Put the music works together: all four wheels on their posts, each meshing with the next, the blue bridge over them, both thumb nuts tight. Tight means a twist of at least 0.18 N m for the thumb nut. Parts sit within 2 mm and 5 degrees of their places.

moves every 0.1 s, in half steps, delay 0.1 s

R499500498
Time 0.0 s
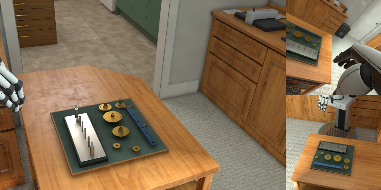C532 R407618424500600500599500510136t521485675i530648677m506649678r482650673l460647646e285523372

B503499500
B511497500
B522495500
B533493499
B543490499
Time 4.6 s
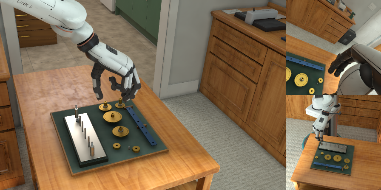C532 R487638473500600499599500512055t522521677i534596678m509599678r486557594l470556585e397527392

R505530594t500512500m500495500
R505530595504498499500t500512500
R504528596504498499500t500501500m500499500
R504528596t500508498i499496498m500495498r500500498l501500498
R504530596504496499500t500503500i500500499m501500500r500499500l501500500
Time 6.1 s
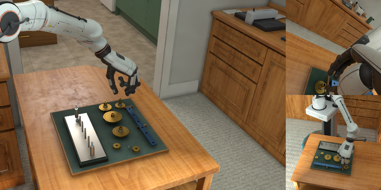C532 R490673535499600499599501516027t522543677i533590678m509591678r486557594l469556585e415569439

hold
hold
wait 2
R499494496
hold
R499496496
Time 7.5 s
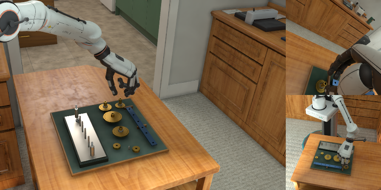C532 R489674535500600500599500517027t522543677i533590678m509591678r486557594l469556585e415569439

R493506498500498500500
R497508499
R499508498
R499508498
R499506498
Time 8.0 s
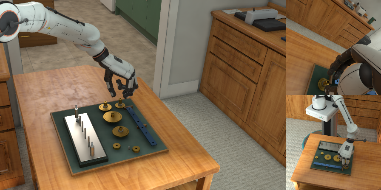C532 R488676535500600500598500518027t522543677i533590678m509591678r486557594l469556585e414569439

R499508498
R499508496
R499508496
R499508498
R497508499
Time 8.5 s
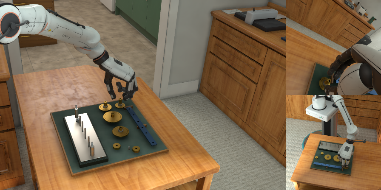C532 R488679535500600500598500518027t522543677i533590678m509591678r486557594l469556585e415570440

R497508499
R499508498
R499508498
R499506498
R497506499
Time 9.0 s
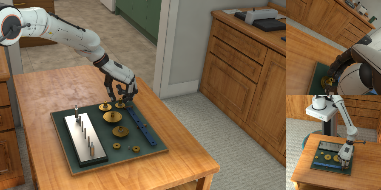C532 R488682535500600500598500518027t522543677i533590678m509591678r486557594l469556585e415572440

R499508496
hold
hold
hold
R497498499t500503500i500498500m500497500
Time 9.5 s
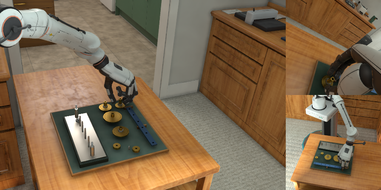C532 R488684535500600500598500518027t522543677i533590678m509591678r486557594l469556585e415573441

Rt500505500i500496500m500495500
Rt500505500i500495500
Rt500505500i500495500m500495500
Rt500504500i500495500m500495500
Rt499504500i500495500m500495500
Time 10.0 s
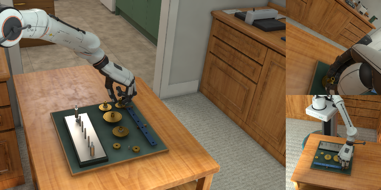C532 R488684535500600500598500518015t522549677i533585678m509584678r486557594l469556585e415573441

Rt499504500i500495500m500495500
Rt500504500i500495500m500495500
Rt500505500i500495500m500495500
Rt500501500i500499500m500499500
Rt500505498i499498499m500499499r500500499l501500499
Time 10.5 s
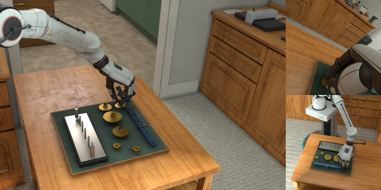C532 R488684535500600500598500518004t521553677i534578679m509578679r486557594l469556585e415573441

Rt501509497i499497498m500497498r500500496l501500496
Rt501511496i499495498m500495497
Rr500500496l501501496
R499494498t501510497i499494498m499494497r500500496l501501496
R499482498r500500496
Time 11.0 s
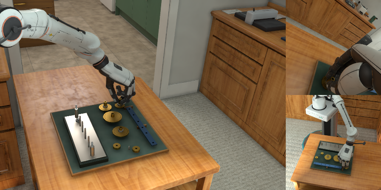C532 R488684535500600500598500518002t521555676i534579678m509578678r486557589l470556580e415573441

R499468498r500501496l500501497
R497448499i498493498m500497499r500501496l500501497
R497432497
R493418492r499501496l500501497
R487418481
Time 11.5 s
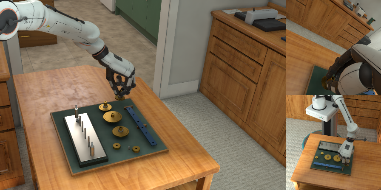C532 R487670535500600500598500518000t521557676i534579678m508575677r486558583l470558575e413565437

R470436462i498492497r499501497l500501497
R454462440r500502498l500501498
R440482423
R435492417
R432500413
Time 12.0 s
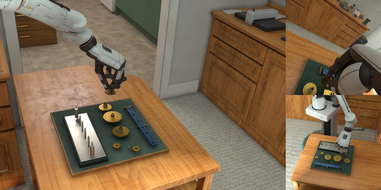C532 R477660521500600501598500518000t521556676i534579678m508575677r486560579l469559572e407549427

R431500412
R434500413
R435500415496502501500
R442502423
R453504436
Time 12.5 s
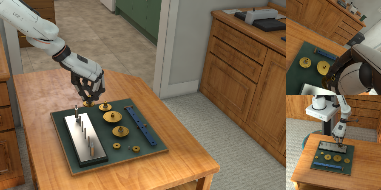C532 R459660498501600501598499518000t521556676i534579678m508575677r486560579l469559572e396534411

R469512460
R485518480
R495514491
hold
hold
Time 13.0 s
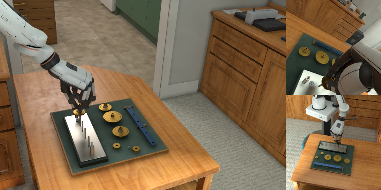C532 R453663490500600500598500517000t521556676i534579678m508575677r486560579l469559572e393531406

Rt502508498i498491497m500499500r499501500
R499502498501500497500
R497504499504500492500
R496504499505500490500
R496504499504500492500
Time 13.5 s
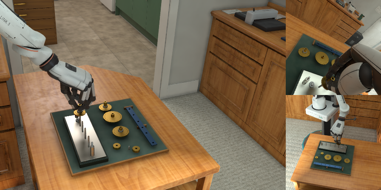C532 R453664490504600501598496517000t521556676i534578678m508575677r485560580l469559572e393531406

R497506499502500495500
R499508498
R499510498
R499510498
R499508498
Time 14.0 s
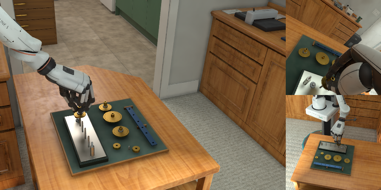C532 R453667491507600503598493517000t521556676i534578678m508575677r485560580l469559572e393532408

R499508496
R499510498
R501510497
R501508497
R499508498
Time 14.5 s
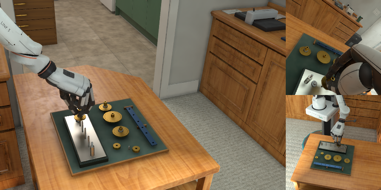C532 R453670491507600503598493517000t521556676i534578678m508575677r485560580l469559572e393533410

R499508498
R499508498
R499508498
R499510498t503509497i498491496m501499500
R499510498
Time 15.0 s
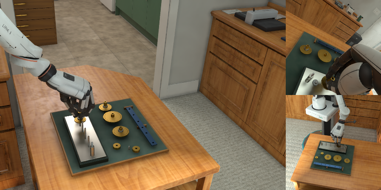C532 R453672491507600503598493517000t521556676i534578678m508575677r485560580l469559572e394534412

R499508498
R499508498
R499508498
R499508498
R499508498
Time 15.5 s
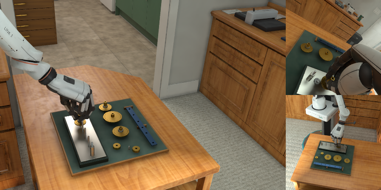C532 R453675490507600503598493517000t521556676i534578678m509576677r485560580l469559572e395535413

R499510498
R499510498
R499508498
R499506498
R499504498
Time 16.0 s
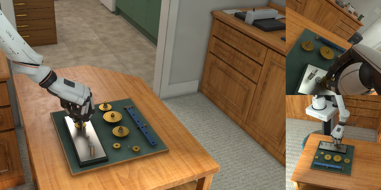C532 R453678490507600503598493517000t521556676i534578678m509576678r485560580l469559572e395537415

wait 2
Rt502504499i499496499m500499500
Rt500499500i500499500m500499500
Ri500501500m500501500
Rt500498500i500501500m500502500
Rt500498500i500502500m500503500
Rt500497500i500503499m500504500
Rt500492500i500510499m500513500r500500504l501498504
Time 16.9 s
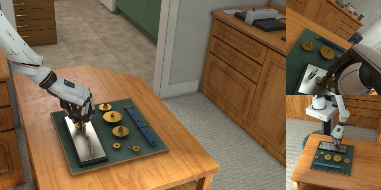C532 R453679490507600503598493517004t521553676i535581678m509577677r485560580l469559572e395537416

Ri500510499m500514500r500498505l500498504
Rt501494500i499507500r500497510l501497508
Ri499500501m500502501l500499505
Rm500498501r500500505l501500504
Rr500500503l501500502
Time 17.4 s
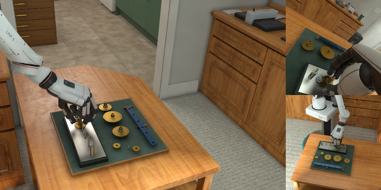C532 R453679490507600503598493517024t522546676i534590678m509591678r486557590l469556580e395537416

R499492498r500500503l501500502
R499478498m500499500l500500502
R499458498t500493501i500506500m500506500r500500502l500500502
R500438500t500488501i500511500m500512500
R506436511t500483500i500516500m500516500l501499501
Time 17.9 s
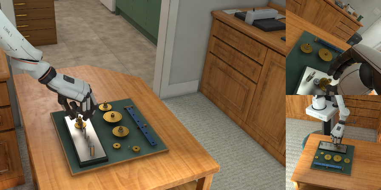C532 R453673490507600503598493517028t522542677i534592678m509592678r486558593l469556583e394535413

R516454528499502503500t500485500i500515500m500515500l501499501
R530476551498504505500m500509500
R543490574498504505500t500495500
R549496587499504503500
R550498589501506502500
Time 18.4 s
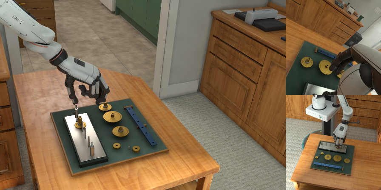C532 R460664504504600501599496514063t521525677i534609678m509609678r486557594l470555584e396536415

R551500586501506502500
R550504584501504502500
R539522569501504502500
R527546548501504502500
R515562525
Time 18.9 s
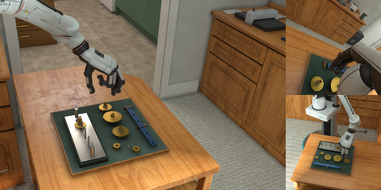C532 R472668526500600499600500509063t521524677i534609678m509609678r486557594l470555584e405553432

R505564509
R500554500
R499540498
R499524498
R499510496502502499500
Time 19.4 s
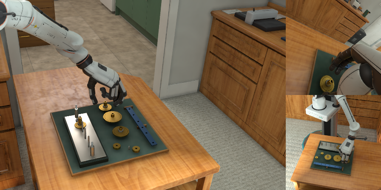C532 R474683528500600499600500509063t521524677i534609678m509609678r486557594l470555584e408564438

hold
hold
hold
R499500498
R499504496
R499506496
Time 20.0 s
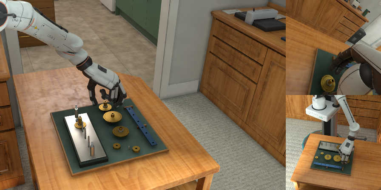C532 R474684528500600500600500508063t521524677i534609678m509609678r486557594l470555584e408564439

R499506498
R499508498
R499508498
R499508498
R499508498
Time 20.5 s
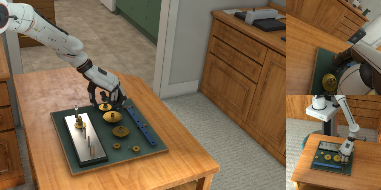C532 R474687528500600500600500508063t521524677i534609678m509609678r486557594l470555584e408565440

R497508499
R497506499
R499506498
R499498498
hold
hold
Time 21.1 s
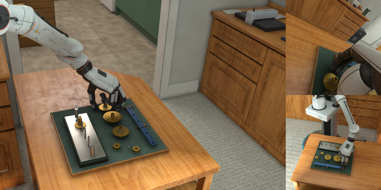C532 R474688528500600500600500508063t521524677i534609678m509608678r486557594l470555584e409566440

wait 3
Rt500507500i500495500m500495500
Rt500512500i500489500m500489500
Rt500513500i500488500m500488500
Rt500501500i500499500m500500499
Rt500504499i499502500m500502499r500500498l500501498
Rt501509498i499500499m500499498r500500496l501500496
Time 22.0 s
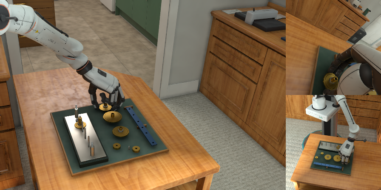C532 R474688528500600500600500508047t521532677i534600678m509600678r486557594l470555584e409566440

Rt501511498i499497499r500500496l501501496
Rt501513498i500494499m500494499r500500496l501501496
R501492497r500500496l501501496
R501480497r500501496
R501464497r500501496l500501497
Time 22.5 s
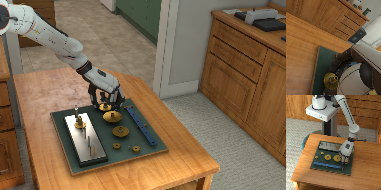C532 R474688528500600500600500508045t522534677i534600678m509600677r486557588l470557579e409566440

R499448498r500501496l500501497
R499434496r500501496l500501497
R498420494
R493422481m500495499r500501497l500501498
R486438460
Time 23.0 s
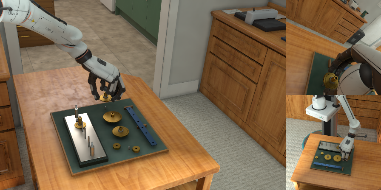C532 R474674528500600500600500508045t522534677i534600678m509600677r486559582l470558574e407559435

R477462438r499502498
R471482421
R469494409
R467498404
R467498404
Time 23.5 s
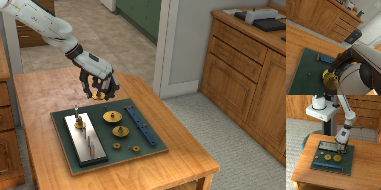C532 R468665510500600501600500508045t522534677i534600678m509600678r486560580l469559573e401543422

R466498408
R470500413498500501500
R475502426
R482506447
R490514472
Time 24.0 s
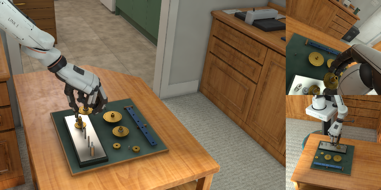C532 R459665486501600501600499509045t522534677i534600678m509600678r486560580l469559573e395532407

R495516487
hold
hold
R499498498
hold
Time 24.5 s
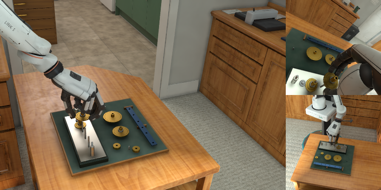C532 R458668482500600500600500508045t522534677i534600678m509600678r486560580l469559573e395531406

hold
hold
R499500498
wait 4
R498500501497500499500
R498504501t500511498i499495499m500494498r500501499
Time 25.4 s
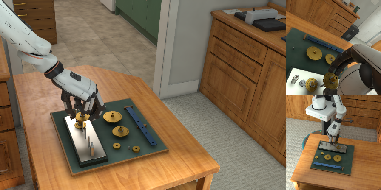C532 R458668482500600500600500508045t522534677i534600678m509600678r486560580l469559573e395532406

R496504499497500499500
R497504499
R499506498
R499508498
R499508498
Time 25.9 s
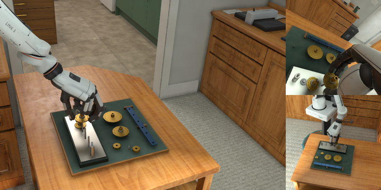C532 R457670483501600498600499508045t522534677i534600678m509600677r486561580l469559573e396533408

R499508498
R499508498
R499508498
R499508498
R499508498
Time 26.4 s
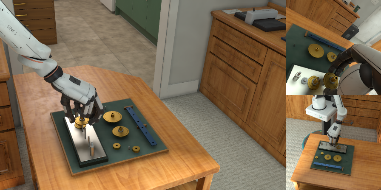C532 R457673483501600498600499508045t522534677i534600678m509600677r486561580l469559573e396534410

R499508498
R499508498
R499508498
R499508498
R499508498
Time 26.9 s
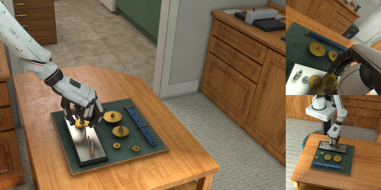C532 R457676483501600498600499508045t522534677i534600678m509600677r486561580l469559573e397535412

R499508498
R499508498
R499508498
R499508498
R499508498
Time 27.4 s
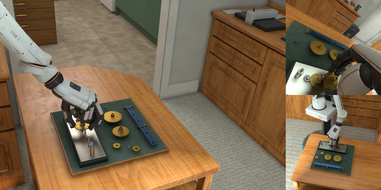C532 R457679483501600498600499508045t522534677i534600678m509600677r486561580l469559573e398536413

R499508498
R499508498
R499508498
R499508498
R499508498
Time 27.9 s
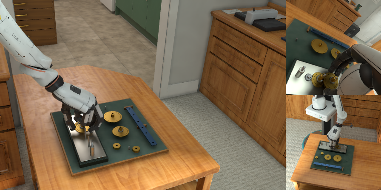C532 R457682483501600498600499508045t522534677i534600678m509600677r486561580l469559573e399537415

R499504498
R499500498
R499498498
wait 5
Rt500506499i499497500m500496499
Rt500501500i500499500m500499500
Rt500499500i500501500m500501500
Rt500498500i500502500m500502500
Rt500498500i500502500m500502500
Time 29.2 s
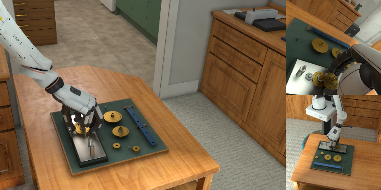C532 R457683483501600498600499508048t522532677i534601678m509601678r486561580l469559573e399538416

Rt500498500i500503500m500503500
Rt500492500i500507500m500507500r500499502l501498503
Ri500506500m500506500r500499505l500499505
Rr500495507l500498504
Rt500498500r500498508l501498508
Rr500500505
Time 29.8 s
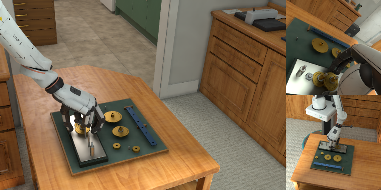C532 R457683483501600498600499508063t521524677i534608678m509609678r486559585l469557577e399538416

Rr500501505l501499505
Rr500500503l500500503
Rr500500503
R501492497r500499502
R501480497
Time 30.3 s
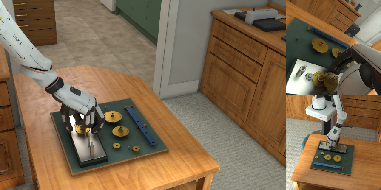C532 R457683483501600498600499508064t521524677i534609678m509609678r486558592l469555584e399538416

R499462498
R497442499
R502430499t500496500i500505500m500505500
R510434499498502501500
R526450502498504501500t500496500
